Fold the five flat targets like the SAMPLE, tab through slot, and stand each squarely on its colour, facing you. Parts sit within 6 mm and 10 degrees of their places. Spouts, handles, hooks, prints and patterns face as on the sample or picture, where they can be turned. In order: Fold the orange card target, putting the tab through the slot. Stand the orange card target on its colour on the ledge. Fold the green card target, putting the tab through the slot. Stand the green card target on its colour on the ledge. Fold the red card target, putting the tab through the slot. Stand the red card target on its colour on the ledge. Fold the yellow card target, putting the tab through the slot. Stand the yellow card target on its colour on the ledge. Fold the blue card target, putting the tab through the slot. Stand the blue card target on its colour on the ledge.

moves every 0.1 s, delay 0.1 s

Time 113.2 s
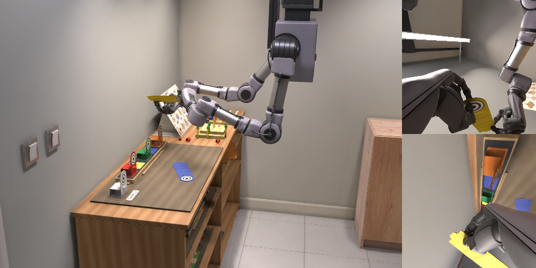C518 R443649834442446440473583451000t515542624i521553625m505552625r488542556l472540551e558641854 L475637802441525577480587456000t516463609i521448610m505456574r489460566l473463559e573656733

R501500499501501501500 L500501500t502485490i499513489l500500497
R501500500502503503500 L500502500t503484490i499514489m500500497r500500497
R501501500504505505500 L501504499499499500500t503484491i499514490m500500497r500500497l500500498
R501502500507507507500 L501505499499498500500t502489495i499510494m500500497l500500498
R501502500508508509500 L501506500500498500500t501493497i499507497m500500497r500500497l500500498
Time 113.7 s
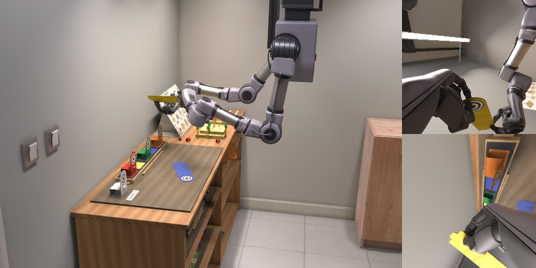C518 R443649834442445440467583455000t515542624i521553625m505552625r488542556l472540551e560643853 L475638802440526576480587455000t515461607i521449608m505456570r489460562l473463556e573656733

R501503500509509511500t506529485m500485491r500501500 L502507500500498500500m500500497r500500497l500500498
R502503500511510513500 L502508499499498500500m500500497l500499498
R504503499512512515500 L503510498499497500500m500500497r500499497l500499498
R507506495514513517500 L505514498499494499500
R511510489516513519500 L509518497499492499500t502492496m500499498l500499498
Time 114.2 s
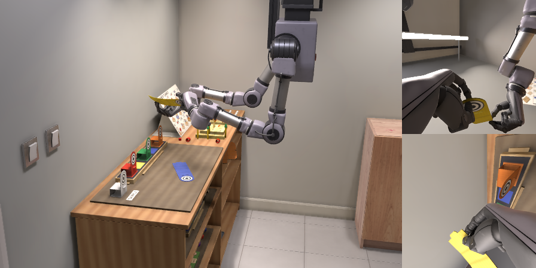C518 R444650834443444440443579480000t516542623i521554625m505551625r488543556l472540551e567647847 L476642801437526573482587453000t515461608i521450609m505456565r488460558l473462553e577656733

R514510485518513520500 L510518497499491498500t502491496i499507495m500499498r500499499
R513507484519513519500 L509516496501490496500t502489495i499509494r500498499
R511503487520513519500 L505512497503491495500t502487494i499511492l500499499
R509500490520513519500 L502507497504494495500t503486492i499513490
R506497493520514519500t503529485 L498504498504495494500t503484491i499514489
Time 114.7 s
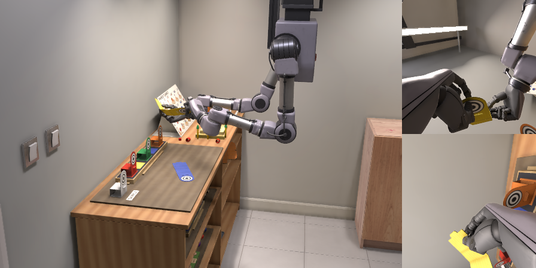C518 R450654827448446434418553521000t516542623i521554625m505551625r488543556l472540551e575651839 L480651798428530562495588452000t515461608i521450609m505455563r488457556l472461551e590656736

R504496495521515518500 L495503498504496493500t503485492i499513490
R502495496522514517500 L494501499505498492500t502490495i499509494m500500499r500500499
R500495495523513517500 L491500498506498491500t502493496i499507495l500499500
R498495496524513517500 L488500498506499490500
R497496496524513516500 L486500498505500489500
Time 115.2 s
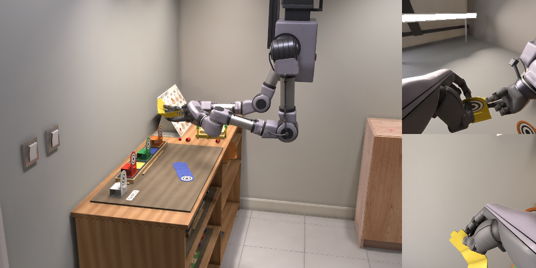C518 R452652824446456428418508556000t515542623i521554625m505551625r488543556l472540551e576651840 L477652797428535561511591461000t515461608i521450609m505455562r488457555l472460551e591656739

R496497496525512514500 L485500498506500487500m500500501r500500501
R496498495526511512500 L485500497507501485500
R496499495528510512500 L485500497507502483500
R498500495529509511500 L486501497506502483500
R501501495528508510500i499482491m500487492 L489502498505502483500
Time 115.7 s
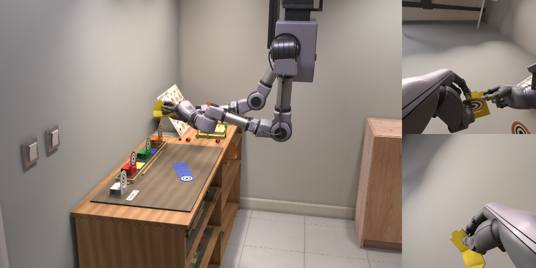C518 R450652821439477424436458564000t515542623i521554625m505551624r488543556l472540551e569649843 L470653796440544567534589471000t515461608i521450609m505455563r488457556l472459551e585656741

R506503494528507511500 L493502498504503482500
R508503494529505512500 L495501498503504482500
R509504495529503512500 L496501499502505483500
R509506495528502513500 L496502499501505482500
R509507495528500513500 L495502499499506482500
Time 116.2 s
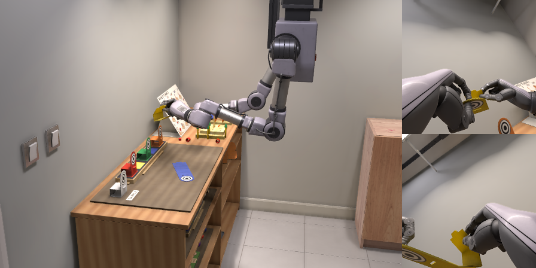C518 R452654818432504427456418537000t515542623i521554625m505551624r488543556l472540551e570649844 L466654796462555574560576474000t515462608i521449609m505455563r488457556l472459551e578656742

R509508496528499513500 L494502501497507482500
R508509496528498514500 L492502502495508481500t503491496
R507509496525497513500 L491502503493508482500
R506509496522496511500 L491502503492507483500
R505508497518495509500 L492502503492506486500
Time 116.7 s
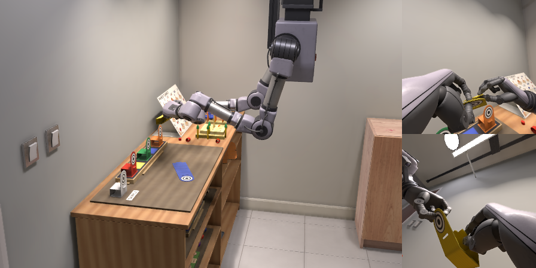C518 R457660816429522433480403489000t515542623i521554625m505551624r488543556l472540551e570649847 L464656796493568573578550461000t515462608i521449609m505455563r488457556l472459551e564654742

R504506498513496507500 L494503503493505489500
R503505498509497505500 L496502502495504492500
R502503498506498502500 L498501501497502496500
L499501501498501498500
Rt503528486i498481491
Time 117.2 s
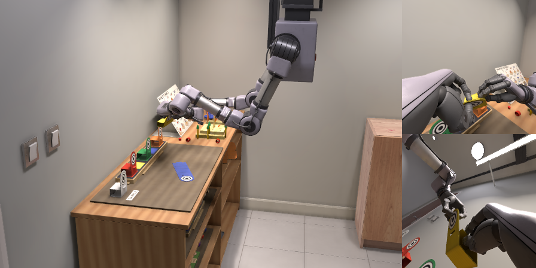C518 R459663815430529435493406466000t515542623i521554625m505551624r488543556l472540551e568648848 L461657797512574566582530451000t515462608i521449609m505455563r488457556l472459551e553650745

R500500500
R500500500500500501500
hold
hold
R501501499502499501500 L500499500499501499500
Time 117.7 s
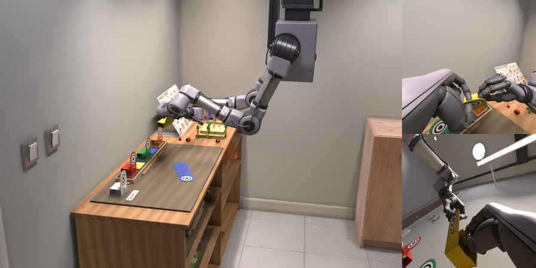C518 R459663815430529435493406465000t515542623i521554625m505551624r488543556l472540551e568648849 L462658797513575565582529450000t515462608i521449609m505455563r488457556l472459551e552650745

R501502499504498503500 L499499501498501498500
R500502500504498503500 L498499501497501498500
R500503501503499503500 L499499501497501498500
R501503501503499503500 L500500500498501498500
R502502500504498503500 L499500500498501498500
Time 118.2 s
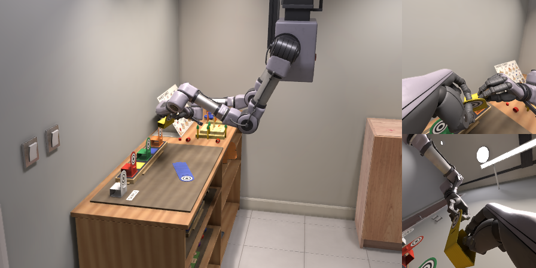C518 R460664815430529435498408461000t516542623i521554625m505550624r488543556l472540551e567647849 L461657797516577562582525448000t515462608i521449609m505455563r488457556l472459551e550649746

R503500496507497505500 L498498501496502496500
R505498493510496509500t502528486m500488494 L497498503493503494500
R507496490514493513500 L496498504490505492500
R507497491516492514500 L495498504489505491500
R504497494510495509500 L496498503493503494500t503490495
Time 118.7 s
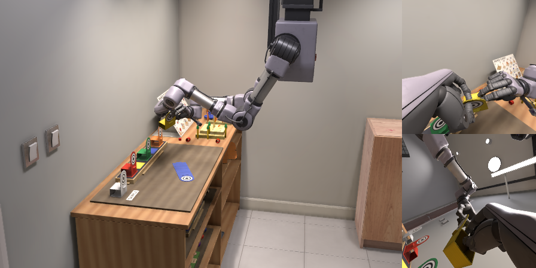C518 R462664812431530434514416447000t516541624i521554625m505549624r488543556l472540551e566647849 L461657798526580553581512442000t515462608i521450608m505455563r488457556l472459551e544645750

R501499497504498503500t501530485i498480490m500493495 Lt503488494i499509495
R501500498 L502502501499501499500t504486493i499510494
R500499498500499500500 Lt504484491i499512492
L500500502t505483490i499513490
Lt505481488i499515488
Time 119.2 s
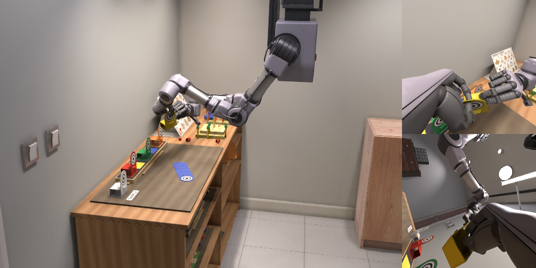C518 R463664811431531434523423440000t517541624i521555625m505548623r488543556l472540551e565646848 L460656798532582547579503439000t515462608i521450609m505455563r488457556l472459551e539642752

Rt499519492i499487495m500496498 Li499515489
R500499499t500503499i500498499m500499500
Rt500499500i500501500m500501500
hold
R500499499t499500500i500501500m500502500
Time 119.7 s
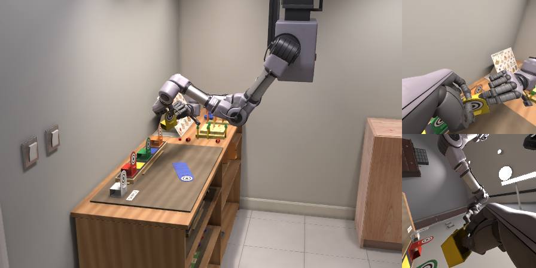C518 R463664811431531434523423440000t518539625i521556625m505548623r488543556l472540551e565646848 L460656798532582547579503439000t515461608i521450608m505455563r488457556l472459551e539642752

Rt499501499i500501500m500502500
Rt499498499i500504500m500505500
Rt498494499i501507500m500511501r500498504l500498503
Rt497492499i501507500m500512502r500497506l501498505
Rt497492500i501507500r500497507l501498506 Lt505482489i499514489
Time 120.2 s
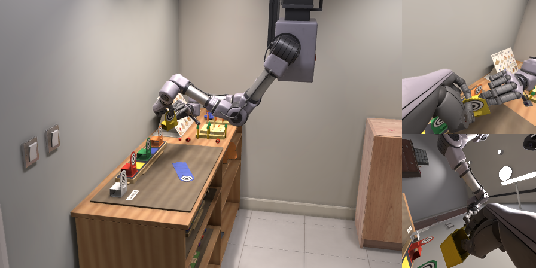C518 R463664811431531434523423440010t517533624i522560625m505556624r488542558l472539552e565646848 L460656798532582547579503439000t515461608i521450609m505455563r488457556l472459551e539642752

Ri501505500m500505501r500499506l500499505 Lt504487493i499510493m500500499
Rt498496500i501506500l500500504 Lt503492496i499506496r500500499
R501500501l500500502
R504499503t499501500i500501501r500500501
R507497507t501507499i500498500m500497499 Lm500500501
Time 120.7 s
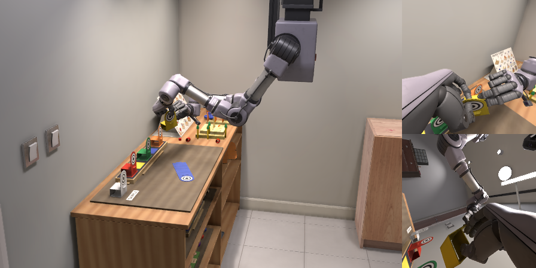C518 R464663811431530434523423441022t515527624i522566625m505563625r489540565l473538559e565646848 L460656798533582547579503439000t515461608i521450609m505455562r488457555l472459551e539642752

R511495511t502519496i499492499m500492497r500500498l500500498 Lr500500501
R512495511t503528490i499487496m500487494r500500497
R509496508t502522491l500500497
R505498505t500509497i499493498m500495499r500500497
R502499503t498483506i500505502m500511505r500500502l500500502
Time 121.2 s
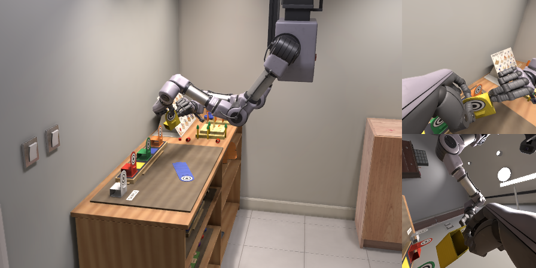C518 R469661816431531434523423440000t517549618i521557623m505552620r489540563l473538556e571649851 L460657799533582547579503439000t516461608i521449609m505455563r488457556l472459551e539642752

Rt498482506r500500504l500500503
Rt499484505l500500503
hold
R502499503499500497500i500501500 L500502498500498500500t502491496i499508496
R507497511498499489500 L499505493498496501500
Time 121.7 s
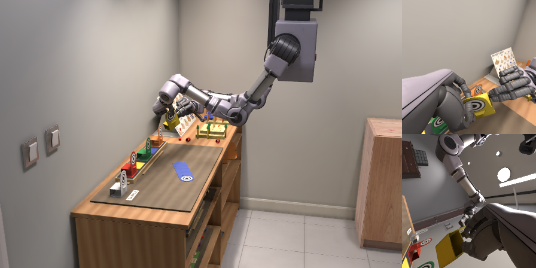C518 R469661816432531434523423441017t515531624i522563625m505563625r489540566l473538559e572649852 L460657798532582547579503439000t516461608i521449609m505455563r488457556l472459551e539642752

R510496518497497480500 L498509488495493501500
R506495519495497470500 L497513482493489502500
R502493517494498463500 L497516475491485503500
R499492516493500461500 L498518468489482504500t502490495i499509494
R497492515492503461500 L498517464488482505500t503488493i499510492
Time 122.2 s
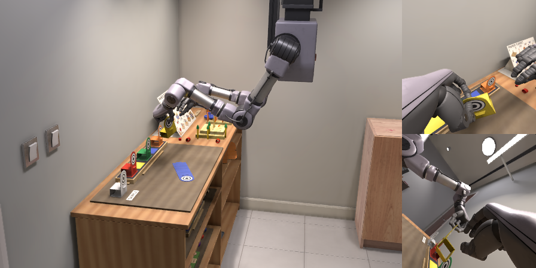C518 R473659825457554428483417447018t515530624i522563625m505563625r489540566l473538559e574649857 L458663788520588542590500457000t516461608i521449610m505455563r488457556l472459551e545646751

R494490515491505461500 L498515461488481506500t503486492i499512491
R492488515490507462500 L497513460488481507500t503485491i499514490
R490485516489510462500 L496511460487482508500t504483489i499515488
R488484516488512464500 L492510463487484507500t504481488i499517486
R487483516487514465500 L482513472489487506500
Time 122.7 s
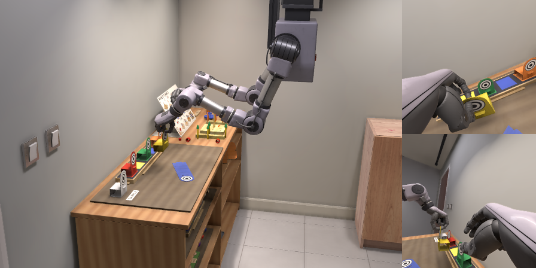C518 R470653833490559420424444468018t515530624i522563625m505563625r489540566l473538559e570647861 L455671766497597524599506489000t516461608i521450609m505455563r488457556l472459551e557651750

R485482517486515466500 L472515485492491505500
R483480519485517467500 L465517497496495503500
R482479520483519468500 L463518505
R481478520482521470500 L466515506
R481478522481522472500 L472512505
